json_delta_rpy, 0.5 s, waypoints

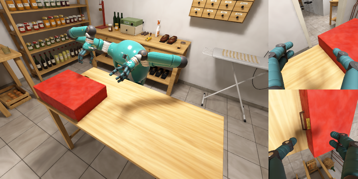R 468 -129 234, 41 -4 -91, 91 -3 41, 80, tips 0 -49 145, 12 48 146, -12 47 147. L 561 230 278, 86 -35 -38, -46 -86 -23, 96, tips 0 57 145, 12 -56 147, -12 -56 147. Base. Camera 1081 647 714, -69 -36 -63, -50 86 5

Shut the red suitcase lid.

{"right": {"position": {"x": -0.6, "y": 0.2, "z": 2.1}, "rotation": {"roll": -0.1, "pitch": 0.5, "yaw": 0.1}, "grip": 0.64, "thumb": {"thumb_x": 0.0, "thumb_y": -0.3, "thumb_z": -0.6}, "index": {"index_x": 0.0, "index_y": 0.4, "index_z": 0.4}, "middle": {"middle_x": 0.0, "middle_y": 0.7, "middle_z": 0.2}}, "left": {"position": {"x": 0.4, "y": 0.3, "z": 0.0}, "thumb": {"thumb_x": 0.0, "thumb_y": 0.4, "thumb_z": -0.2}, "index": {"index_x": 0.0, "index_y": -0.3, "index_z": 0.1}, "middle": {"middle_x": 0.0, "middle_y": 0.0, "middle_z": -0.1}}, "base": {"forward": 0.1, "left": 0.0, "turn_left": 0.0}}
